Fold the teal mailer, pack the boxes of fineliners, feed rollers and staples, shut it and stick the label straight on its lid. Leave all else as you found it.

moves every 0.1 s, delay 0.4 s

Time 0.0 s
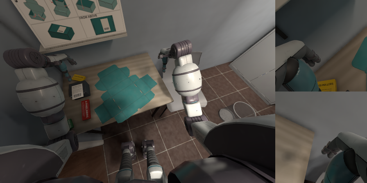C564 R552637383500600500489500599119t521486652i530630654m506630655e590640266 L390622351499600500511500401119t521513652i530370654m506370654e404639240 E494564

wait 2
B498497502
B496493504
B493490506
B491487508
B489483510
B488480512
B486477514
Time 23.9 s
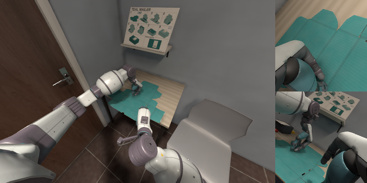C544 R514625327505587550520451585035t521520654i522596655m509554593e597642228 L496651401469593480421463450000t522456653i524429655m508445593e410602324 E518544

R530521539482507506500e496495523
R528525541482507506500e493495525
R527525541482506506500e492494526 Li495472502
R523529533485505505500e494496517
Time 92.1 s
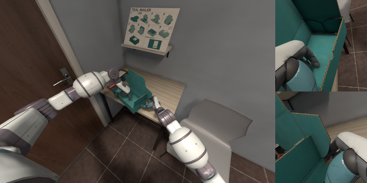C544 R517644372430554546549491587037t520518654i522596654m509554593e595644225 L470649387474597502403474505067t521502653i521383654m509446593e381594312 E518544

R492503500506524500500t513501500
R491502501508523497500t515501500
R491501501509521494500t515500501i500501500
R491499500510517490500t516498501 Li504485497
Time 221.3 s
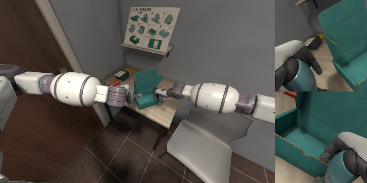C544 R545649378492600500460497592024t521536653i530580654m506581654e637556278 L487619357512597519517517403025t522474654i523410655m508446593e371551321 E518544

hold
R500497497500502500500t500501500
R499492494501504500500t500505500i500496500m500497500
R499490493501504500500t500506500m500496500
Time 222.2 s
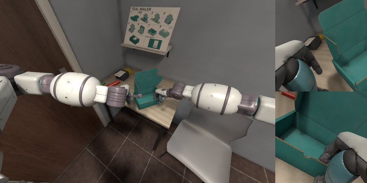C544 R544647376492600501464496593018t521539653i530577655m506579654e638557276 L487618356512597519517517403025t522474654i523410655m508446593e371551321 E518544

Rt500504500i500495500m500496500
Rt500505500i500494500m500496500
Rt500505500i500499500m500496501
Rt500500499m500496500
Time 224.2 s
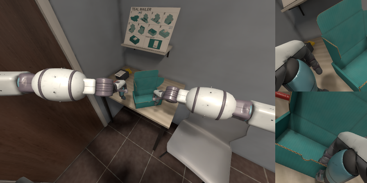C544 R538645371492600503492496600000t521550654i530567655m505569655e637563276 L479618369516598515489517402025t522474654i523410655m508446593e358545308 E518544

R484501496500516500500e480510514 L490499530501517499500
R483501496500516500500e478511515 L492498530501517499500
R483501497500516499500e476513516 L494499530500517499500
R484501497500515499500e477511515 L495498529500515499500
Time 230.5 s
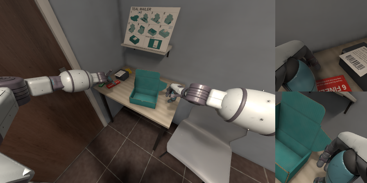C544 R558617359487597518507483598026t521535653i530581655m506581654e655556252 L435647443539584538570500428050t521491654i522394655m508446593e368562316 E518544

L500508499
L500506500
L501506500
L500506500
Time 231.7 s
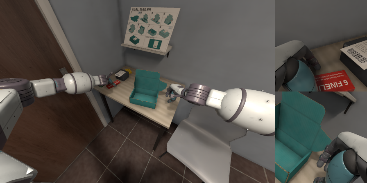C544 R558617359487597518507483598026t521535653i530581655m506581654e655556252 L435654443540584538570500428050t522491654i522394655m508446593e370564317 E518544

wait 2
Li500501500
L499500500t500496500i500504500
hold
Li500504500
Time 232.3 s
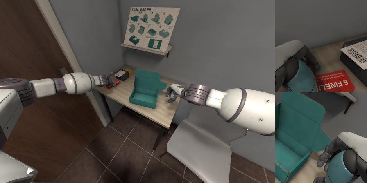C544 R558617359487597518507483598026t521535653i530581655m506581654e655556252 L435654443540584538570500428051t522491654i521394655m508446593e370565317 E518544

Lt500496500i500505500
hold
Lt500497500i500505500
Lt500496500i500505500
Li500505500
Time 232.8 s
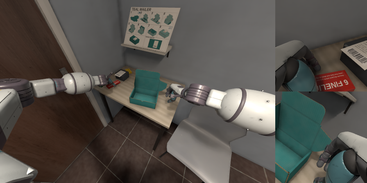C544 R558617359487597518507483598026t521535653i530581655m506581654e655556252 L435654443539584538570500428046t522488654i521397655m508446593e370564317 E518544

Lt500496500i500505500
Lt499496500i500505500
Lt499496500i500505500
Lt499496500i500506500
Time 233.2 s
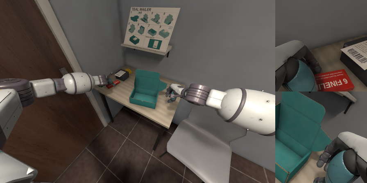C544 R558617359487597518507483598026t521535653i530581655m506581654e655556252 L435654443539584538570500428039t522484654i522403655m508446593e370564317 E518544

Lt500500499i500501500
Lt500495499i500505499m500500499
Lt501491499i501509499m501500496
Lt501487499i501512498
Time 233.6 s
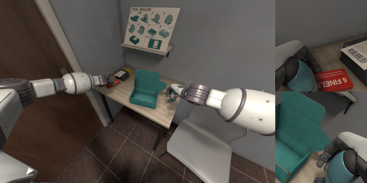C544 R558617359487597518507483598026t521535653i530581655m506581654e655556252 L435654443540584538570499428033t521481654i522408655m508446593e370564317 E518544

Lm500500496
Lt501487499i502513498m500500496
Lt501487498m500500496
Lm500500496
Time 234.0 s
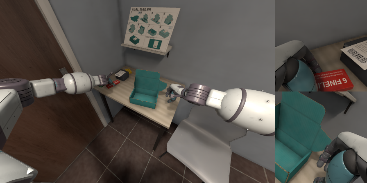C544 R558617359487597518507483598026t521535653i530581655m506581654e655556252 L435654443540584538570500428032t522480653i522409655m509446590e370564317 E518544

L501498500
L502485497500501500500m500500496
L504473493500502500500
L508473485500505501500m500500496
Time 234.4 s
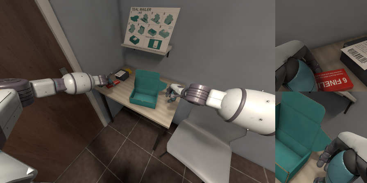C544 R558617359487597518507483598026t521535653i530581655m506581654e655556252 L435654443540584538570499428031t522479653i522409655m509446585e370564317 E518544

L512484477500507501500
L514491474500508500500m500499498
L514493475500508499500e487492489
L515493475500508500500e489490491
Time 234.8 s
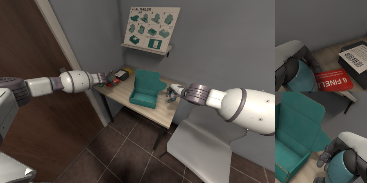C544 R558617359487597518507483598026t521535653i530581655m506581654e655556252 L436647441540584537569500427031t522479653i522409655m509446581e368562315 E518544

L515492474500508500500
L516491474499508500500
L514493474499508500500
L515492475500508500500
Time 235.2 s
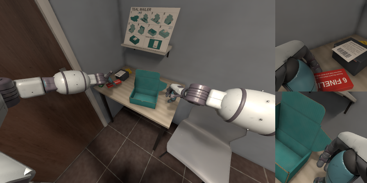C544 R558617359487597518507483598026t521535653i530581655m506581654e655556252 L442643431544584533560500420031t522479653i522409655m509445579e363559311 E518544

L515493475500508500500
L515492475499508499500
L515492474499508499500
L514492474500508500500
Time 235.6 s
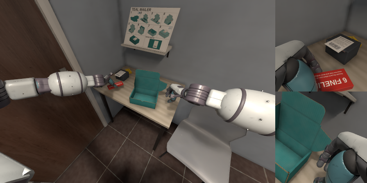C544 R558618359487597518507483598026t521535653i530581655m506581654e655556252 L449639419547584528550501414031t522479653i522409655m509445579e357556306 E518544

L514492474500508500500
L515492475500509500500
L515492475499508500500e494492494
L515493474499508500500e494492494
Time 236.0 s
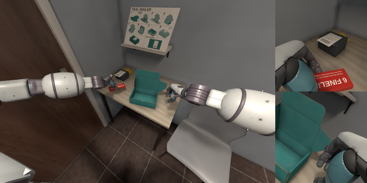C544 R558618359487597518507483598026t521535653i530581655m506581654e655556252 L455636408549584522540501409031t522479653i522409655m509445579e354554302 E518544

L516492474500508500500e495495494
L515493474500508500500e494496493
L515492475500508500500e495495494
L515492476499508499500
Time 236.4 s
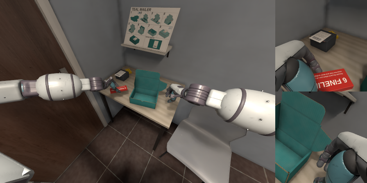C544 R558617359487597518507483598026t521535653i530581655m506581654e655556252 L462632397551584516530500405031t522479653i522409655m509445579e351552299 E518544

L517492476499508499500
L518494476499508500500
L519494477500507500500
L522496481500505500500
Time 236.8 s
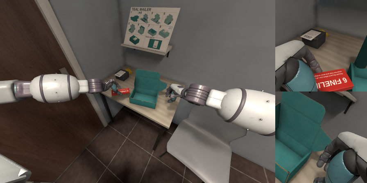C544 R558617360487597518507483598026t521535653i530581655m506581654e655556252 L468629386553584511519501402031t522479653i522409655m509445579e350550297 E518544

L526499486500503500500
L530500490500502500500
L530500491500502500500e514506518
L530501493e516506520
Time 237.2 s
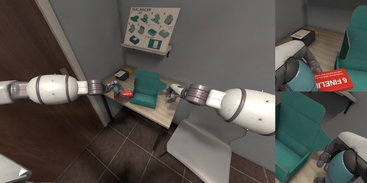C544 R558618359487597518507483598026t521535653i530581655m506581654e655556252 L474627378554584506511500401031t522479653i522409655m509445579e349550296 E518544

L531501495e519508521
L532502496e520511521
L531502498e522511521
L530504503e522511521
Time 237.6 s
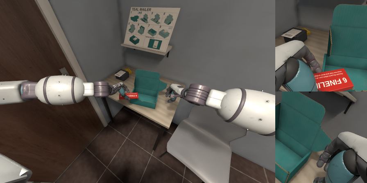C544 R558618359487597518507483598026t521535653i530581655m506581654e655556252 L486627373554584505508501400031t522479653i522409655m509445579e354553302 E518544

L529502509e523509521
L528502512
L528504514
L531508521
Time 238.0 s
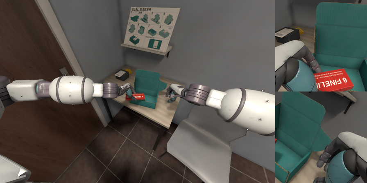C544 R558618359487597518507483598026t521535653i530581655m506581654e655556252 L500628373554584504508500400031t522479653i522409655m509445579e364558313 E518544

L531515527e533511523
L522525524500500500500
L511531516
L503534509
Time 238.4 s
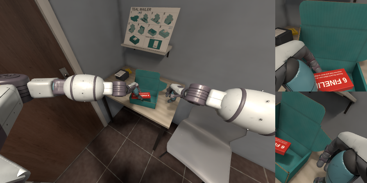C544 R558617359487597518507483598026t521535653i530581655m506581654e655556252 L510629377554584504507500400031t522479653i522409655m509445579e371560319 E518544

L501531505e508515500
L499529503e506512499
L500524501
L500516500
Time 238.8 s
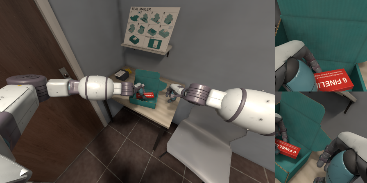C544 R558617359487597518507483598026t521535653i530581655m506581654e654556252 L518640386554584504507500400031t522479653i522409655m509445579e382566325 E518544

L500505500
hold
hold
hold
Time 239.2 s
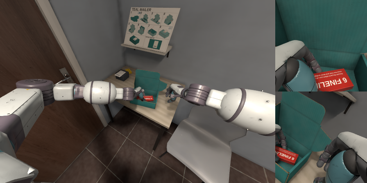C544 R558618359487597518507483598026t521535653i530581655m506581654e655556252 L519651387554584504507500400031t522479653i522409655m509445579e385572326 E518544

L500503500
L500505500
L500506500
L500505500
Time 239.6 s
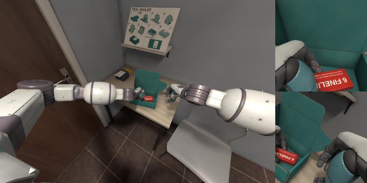C544 R558618359487597518507483598026t521535653i530581655m506581654e655556252 L519651387554584504507500400031t522479653i522409655m509445579e385573326 E518544

L500500500
hold
hold
hold
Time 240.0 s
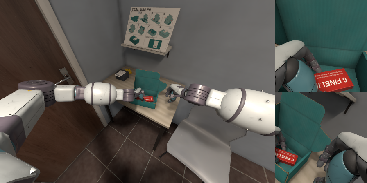C544 R558618360487597518507483598026t521535653i530581655m506581654e655556252 L519653387554584504507500400031t522479653i522410655m509445579e386574326 E518544

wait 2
Lt501493500i501508499
Lt500499500i500501500
Lt500501500i500499500
hold
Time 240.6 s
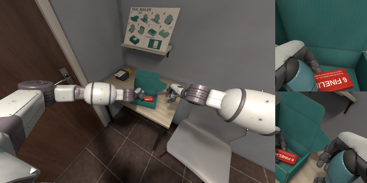C544 R558618359487597518507483598026t521535653i530581655m506581654e655556252 L519653387554584504507500400031t522479653i522409655m509445579e386574325 E518544

Lt500501500i500499500
hold
Lt500504500i500496500
Lt500505500i500496500
hold
Lt500504500
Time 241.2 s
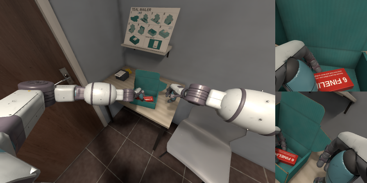C544 R558618359487597518507483598026t521535653i530581655m506581654e655556252 L519653387554584504507500400035t522481653i522407655m509445579e386574325 E518544

hold
Lt500501500
Lt500498500i500499500m500501504
Lt499496500i499499500m500501514
Li500502500
L500494500t499492499i500508499m500500507
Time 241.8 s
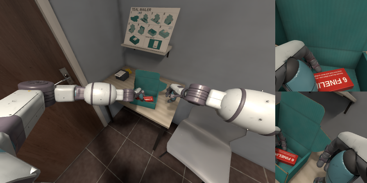C544 R558618359487597518507483598026t521535653i530581655m506581654e655556252 L519653387554584504507500400042t522487653i522403655m509445579e386574325 E518544

L499480499t500487499i501513498m500500497
L499465498t500499500i500497500m500500501e492482501
L499457495e491477502
L495456490i499491501m500500503e487477499
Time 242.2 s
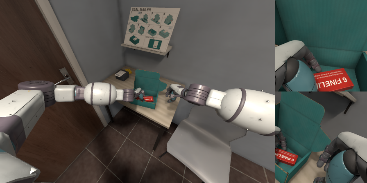C544 R558618359487597518507483598026t521535653i530581655m506581654e655556252 L519652387554584504507500400038t522484653i522404655m509446591e386574325 E518544

L484463481m500499502e477480490
L472472473e468482481
L460484469e459485471
L452494471e456486465
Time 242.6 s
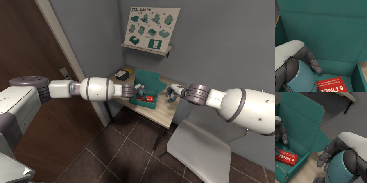C544 R558618360487597518507483598026t521535653i530581655m506581654e655556252 L518639386554584505508501400034t522480653i522404655m509446592e383568326 E518544

L446497483e457483462
L444497495e458480460
L442497504e462479460
L444499510501503500500e467480462
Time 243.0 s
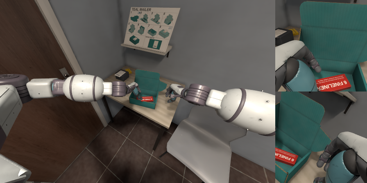C544 R558618359487597518507483598026t521535653i530581655m506581654e655556252 L506628375554584505508501400037t522481653i521403655m509445593e371560319 E518544

L448503518505507500500e474484467
L457507523509512499500
L469511526512515499500
L478514525512516499500
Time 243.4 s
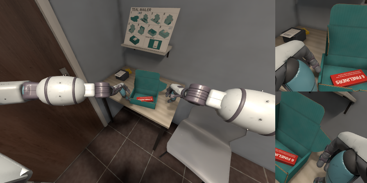C544 R558618360487597518507483598026t521535653i530581655m506581654e655556252 L483627373554584505507501400037t522481653i521403655m509445593e354553303 E518544

L483514525513516499500
L483514525513515499500
L483514525513516499500
L482511525512516500500
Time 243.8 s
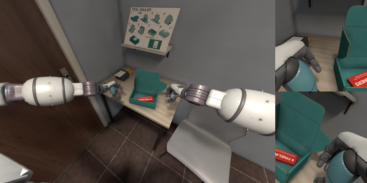C544 R558618359487597518507483598026t521535653i530581655m506581654e655556252 L467631384556583506487516402037t522481653i521403655m509445593e346549292 E518544

L482507525511516502500
L483501523509516504500e510493516
L485495520506514506500e509489515
L486491516504513508500e507486512
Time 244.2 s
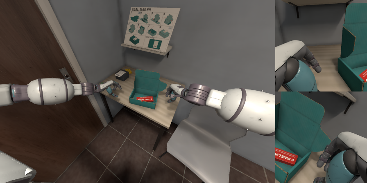C544 R558618359487597518507483598026t521535653i530581655m506581654e655556252 L460637394558581508466533412037t522481653i521403655m509445593e348551294 E518544

L486485516503513510500e508483513
L484482516502514513500e509481514
L484480518502514514500
L484481518502514515500
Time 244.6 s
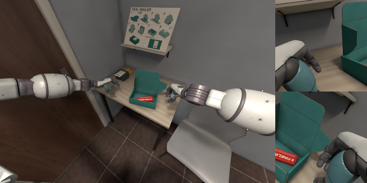C544 R558618359487597518507483598026t521535653i530581655m506581654e655556252 L454637401554584505448538423037t522481653i521403655m509445593e351548299 E518544

L484479518502514515500
L485479517502515515500
L488485513501512511500
L495492507
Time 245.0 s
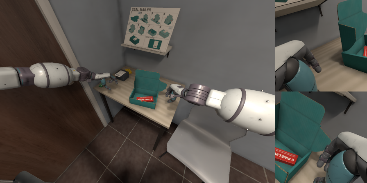C544 R558618359487597518507483598026t521535653i530581655m506581654e655556252 L446630408539592499428530437037t522481653i521403655m509445593e354541305 E518544

L499499501
hold
hold
hold
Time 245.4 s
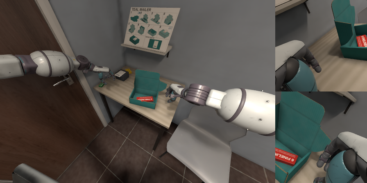C544 R558618359487597518507483598026t521535653i530581655m506581654e655556252 L440623414522597496414518452037t522481653i521403655m509445593e359534311 E518544

hold
L502500500
hold
hold
hold
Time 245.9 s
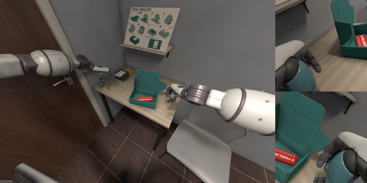C544 R558618359487597518507483598026t521535653i530581655m506581654e655556252 L440623414522597496414517452037t522481653i521403655m509445593e360534311 E518544

B501500500
B509498500
B523494500
B539489500
B552486500
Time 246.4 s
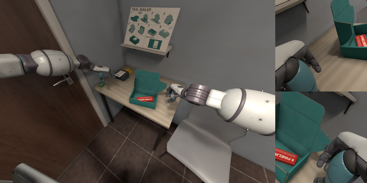C544 R558618359487597518507483598026t521535653i530581655m506581654e655556252 L440623414522597496414517452037t522481653i521403655m509445593e360534312 E518544

B558485499
B559485499
B553486499
B542489500
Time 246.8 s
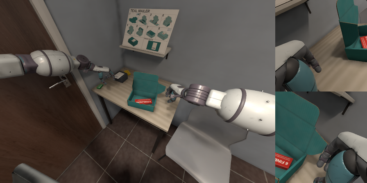C544 R558617360487597519507482598026t521535653i530581655m506581654e654556251 L440623414523597496414518452037t522481653i521403655m509445593e359534311 E518544

L498498497501500500500 B528493500
hold
hold
hold
